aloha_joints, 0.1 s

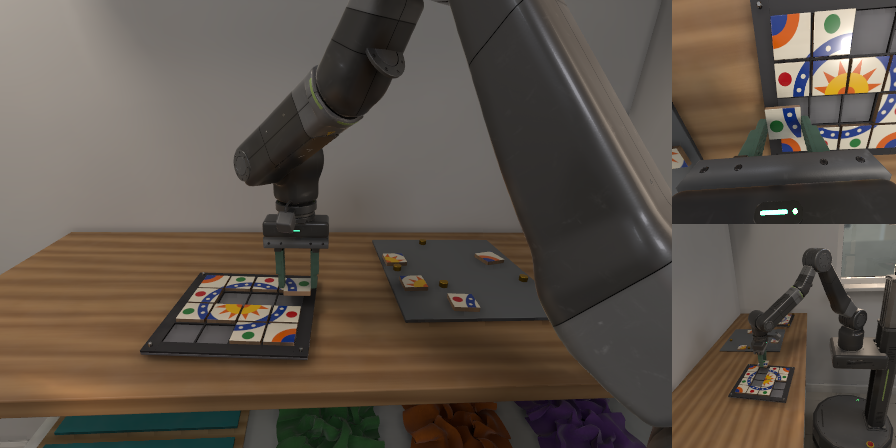R joints -39 46 76 -1 59 43, 532 298 57, 0 -1 -100, 5 100 -1, 47. Torso joints 456. Base. Camera -71 276 387, 94 -7 -34, -6 -100 3
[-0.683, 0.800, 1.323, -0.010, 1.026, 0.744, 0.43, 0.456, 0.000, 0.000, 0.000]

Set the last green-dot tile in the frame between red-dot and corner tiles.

[-0.705, 0.825, 1.309, -0.002, 1.008, 0.772, 0.35, 0.456, 0.000, 0.000, 0.000]
